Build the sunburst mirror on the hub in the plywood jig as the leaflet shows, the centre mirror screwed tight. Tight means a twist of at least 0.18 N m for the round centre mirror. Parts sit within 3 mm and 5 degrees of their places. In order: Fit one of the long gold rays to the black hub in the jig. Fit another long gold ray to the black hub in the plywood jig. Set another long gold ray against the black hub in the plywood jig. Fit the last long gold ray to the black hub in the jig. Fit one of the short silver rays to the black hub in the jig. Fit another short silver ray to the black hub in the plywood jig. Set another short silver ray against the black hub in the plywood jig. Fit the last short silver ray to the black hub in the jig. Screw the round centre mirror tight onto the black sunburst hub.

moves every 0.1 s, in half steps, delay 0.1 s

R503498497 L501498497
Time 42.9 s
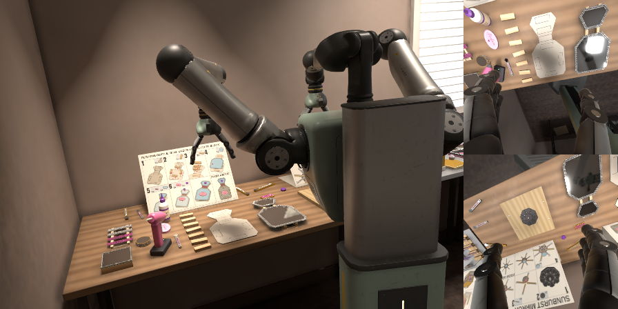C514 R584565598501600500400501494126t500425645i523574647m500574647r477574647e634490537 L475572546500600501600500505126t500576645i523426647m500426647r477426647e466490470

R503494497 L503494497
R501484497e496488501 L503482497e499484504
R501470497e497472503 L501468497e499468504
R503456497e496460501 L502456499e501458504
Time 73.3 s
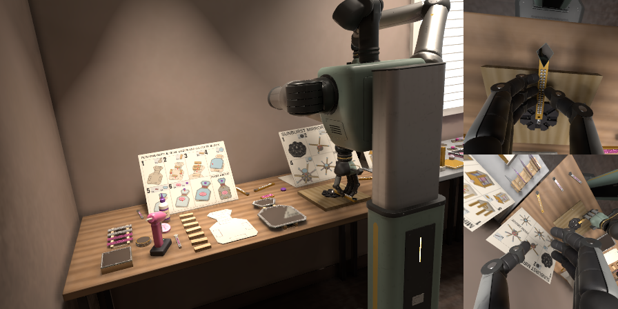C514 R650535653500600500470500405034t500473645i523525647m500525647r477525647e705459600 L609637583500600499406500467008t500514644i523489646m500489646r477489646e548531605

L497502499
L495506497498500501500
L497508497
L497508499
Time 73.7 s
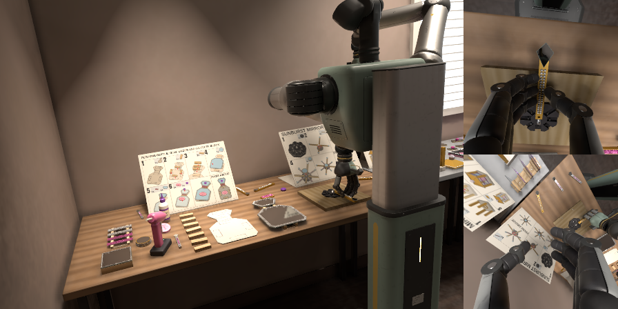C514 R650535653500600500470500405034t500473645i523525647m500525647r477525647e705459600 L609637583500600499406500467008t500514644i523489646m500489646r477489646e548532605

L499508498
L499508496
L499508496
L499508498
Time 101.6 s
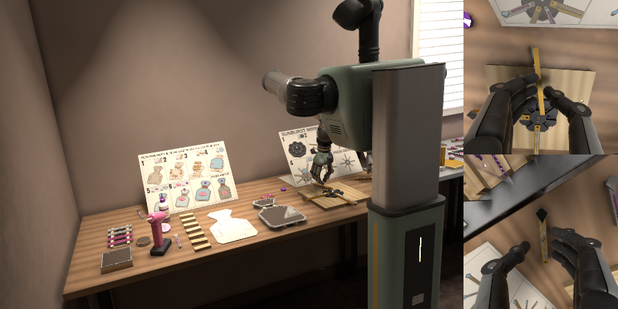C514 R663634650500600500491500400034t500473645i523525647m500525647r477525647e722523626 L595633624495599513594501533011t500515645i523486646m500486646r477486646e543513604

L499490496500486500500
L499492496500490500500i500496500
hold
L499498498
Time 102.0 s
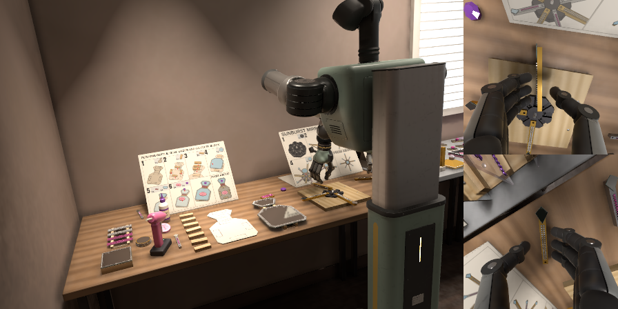C514 R663634650500600500491500400034t500473645i523525647m500525647r477525647e722523626 L595631623494599512591500542029t500524645i523477646m500477646r477477646e542513604

hold
hold
L499500498497500499500
L500504500492498496500
L499508504487496492500
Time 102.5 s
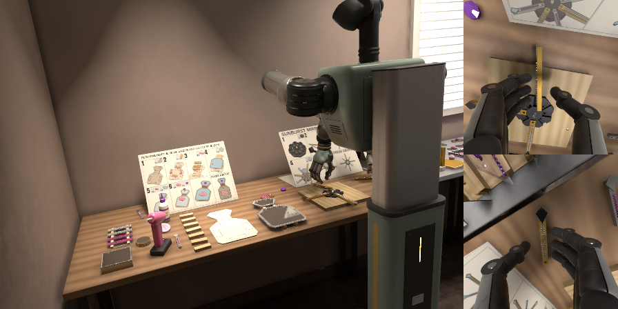C514 R663634650500600500491500400034t500473645i523525647m500525647r477525647e722523626 L595631624494599511591501542031t500525645i523477646m500476646r477477646e542513604

L499510504482494489500
L499512504480492490500
L499514504482494491500
L501516502487496494500
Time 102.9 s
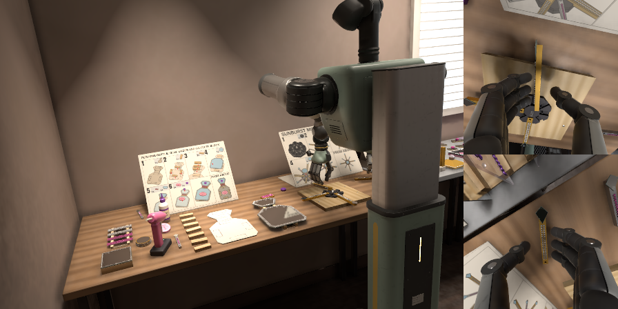C514 R663634650500600500491500400034t500473645i523525647m500525647r477525647e722523626 L595634625501600497589500547031t500525645i523477646m500476646r477477646e539517604

L499518498492498496500
L499518496497498497500
L499516496
L499510496500500500500
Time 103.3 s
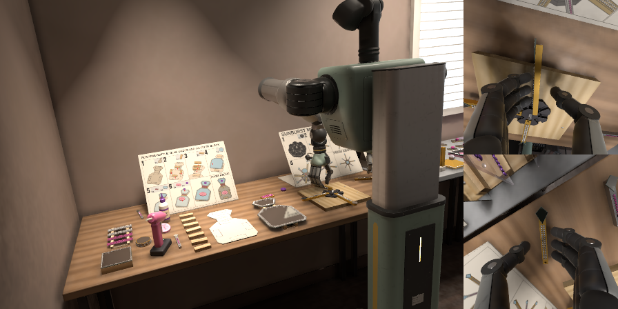C514 R663634650500600500491500400034t500473645i523525647m500525647r477525647e722523625 L595638625504600492588500548031t500525645i523477646m500476646r477477646e538521604

L502504499
L504500501
L507496502
L508492504
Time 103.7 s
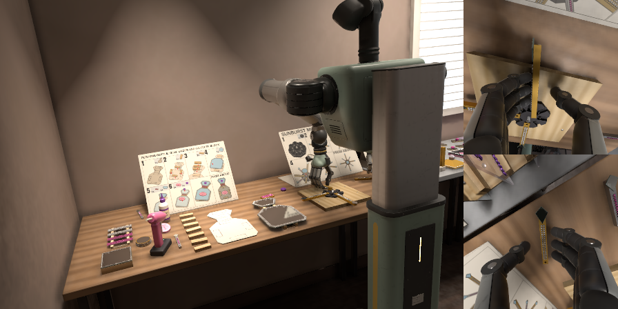C514 R663634650500600500491500400034t500473645i523525647m500525647r477525647e722523625 L596639625504600492588500548031t500525645i523477646m500476646r477477646e539522604

L508490504
L509490503
L509492503
L509494503
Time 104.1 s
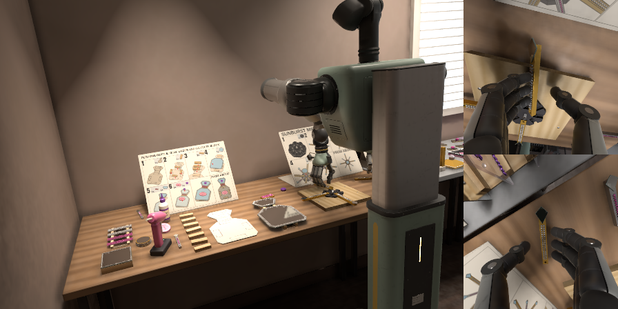C514 R663634650500600500491500400034t500473645i523525647m500525647r477525647e722523625 L598638626504600492588500548031t500525645i523477646m500476646r477477646e541521605

L509496503
L505494503
L502490499
L494482494
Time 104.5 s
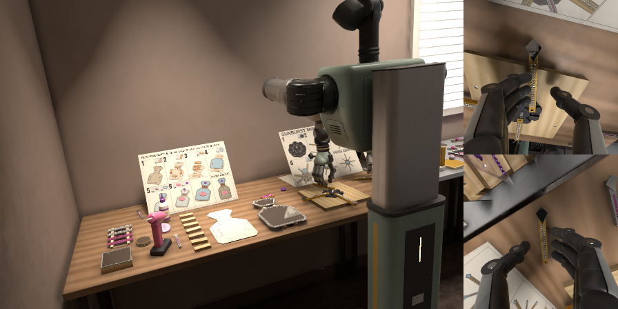C514 R663634650500600500491500400034t500473645i523525647m500525647r477525647e722523626 L600637627504600492588500548031t500525645i523477646m500476646r477477646e543521605

L490476489
L487476485
L487480485
L490488489
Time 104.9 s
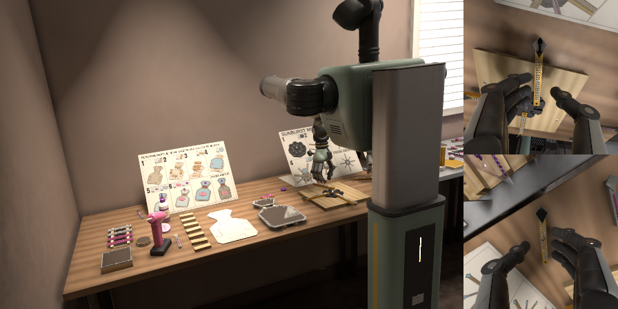C514 R663634650500600500492500400034t500473645i523525647m500525647r477525647e722523626 L598632625504600492588500548031t500525645i523477646m500476646r477477646e540518604

hold
hold
hold
L497510497
L494522496500498500500
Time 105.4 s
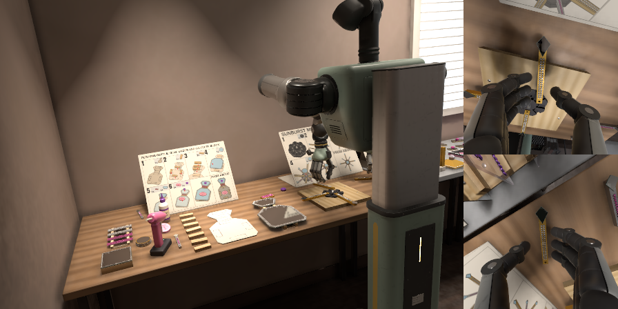C514 R663634650500600500491500400034t500473645i523525647m500525647r477525647e722523625 L597632625504600492588500548031t500525645i523477646m500476646r477477646e538517604

L494530496
L495530497499498498500t500499500i500501500m500501500r500501500
L497526497t500495500i500504500m500504500r500504500
L497520497t500492500i500508500m500508500r500508500
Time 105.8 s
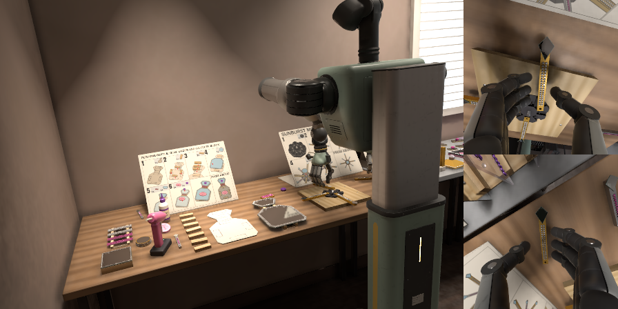C514 R663634650500600500491500400034t500473645i523525647m500525647r477525647e722523625 L596638624504600492587500549031t500525645i523477646m500476646r477477646e539521604

Lt500489500i500510500m500510500r500510500
L499502498t500497500i500501500m500501500r500501500
Lt500493498i500503499m500503499r500503499
Lt500485493i500508497m500508497r500508497
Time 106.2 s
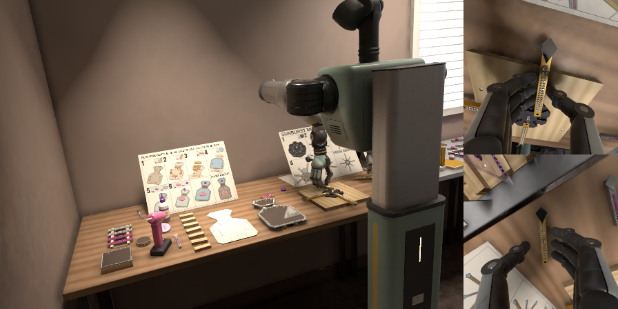C514 R663634649500600500492500400034t500473645i523525647m500525647r477525647e722523626 L596640624504600492587500549016t500518645i523484646m500484646r477484646e539523604

Lt500476488i500514496m500513495r500513495
Lm500513496r500513496
Li500513496
hold
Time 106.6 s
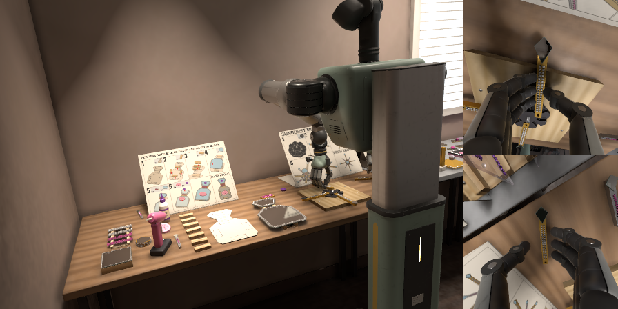C514 R663634650500600500491500400034t500473645i523525647m500525647r477525647e722523626 L596640625504600492587500549008t500512643i523486645m500486645r477486645e539523604

hold
hold
hold
L501494497
L499486498
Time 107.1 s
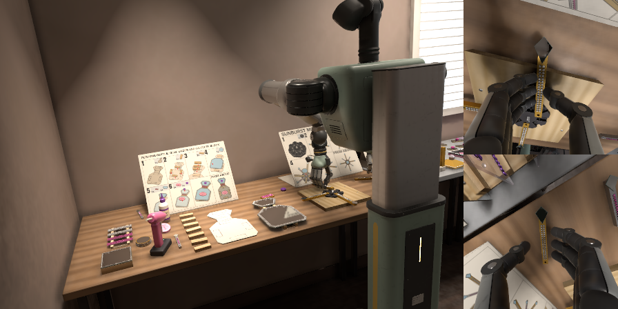C514 R663634650500600500492500400034t500473645i523525647m500525647r477525647e722523626 L596640624504600492587500549008t500512643i523486645m500486646r477487646e539523604

L497484497503504501500e506482500
L496486495505510503500
L496490495507516502500
L494494496508518504500
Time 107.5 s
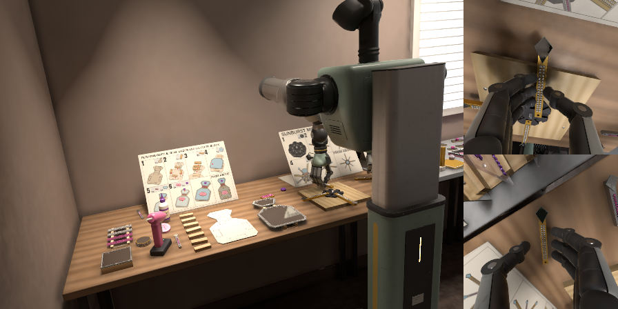C514 R663634650500600500491500400034t500473645i523525647m500525647r477525647e722523625 L596637624503600494589500545008t500512643i523486646m500486646r477487646e539520604

L492496496508518504500
L494498496507514502500
L497498497505510503500
L497498499504506501500
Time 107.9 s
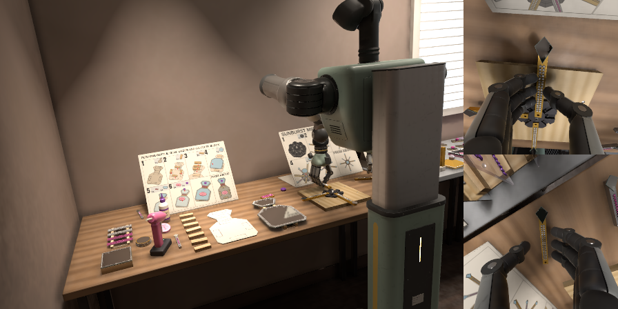C514 R663634650500600500491500400034t500473645i523525647m500525647r477525647e722523625 L595637624501600498594500535008t500512643i523486646m500486646r477487646e540517604

hold
hold
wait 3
Lt500481491m500512495r500512495
hold
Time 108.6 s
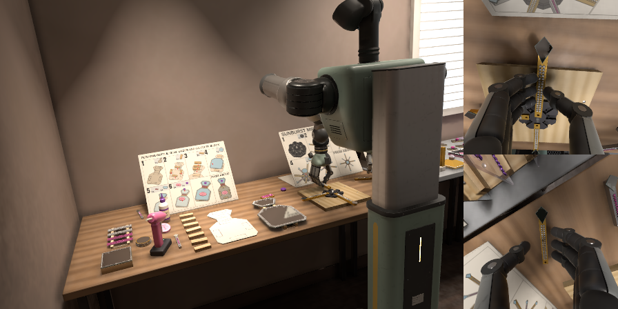C514 R663634650500600500491500400034t500473645i523525647m500525647r477525647e722523625 L594637624500600500595500532008t500512643i523486646m500486646r477487646e540517604

hold
hold
hold
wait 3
L499502496
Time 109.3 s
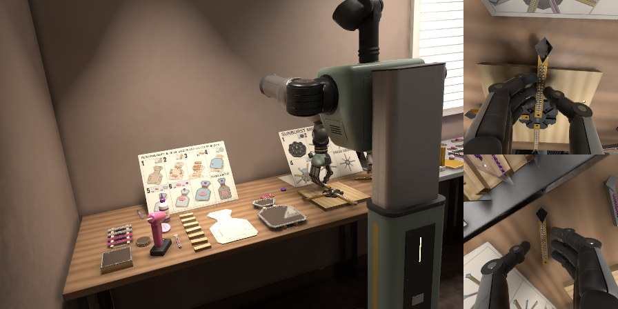C514 R663634650500600500491500400034t500473645i523525647m500525647r477525647e722523625 L594637624500600500595500532008t500513643i523487646m500487646r477487646e540517604

L499504496
L499504496501502502500
L499504496
hold
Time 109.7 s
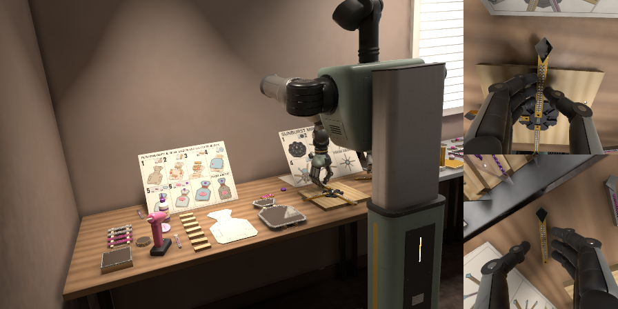C514 R663634650500600500491500400034t500473645i523525647m500525647r477525647e722523625 L594638624499600500595501531008t500513643i523487646m500487646r477487646e541518604

hold
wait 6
L499500498
L499502498502498499500
L501504497
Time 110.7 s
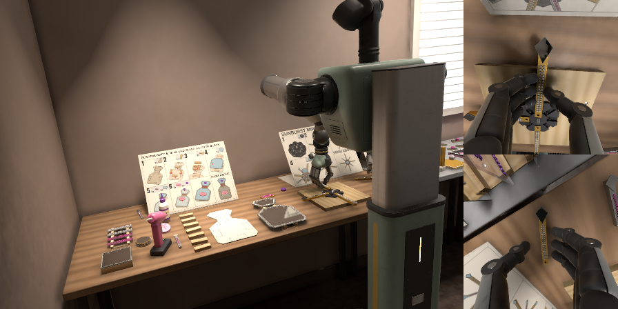C514 R663634650500600500491500400034t500473645i523525647m500525647r477525647e722523625 L594639624499600500595501532008t500513643i523487646m500487646r477487646e541518604

L499504498
L499504498
L499504498
hold
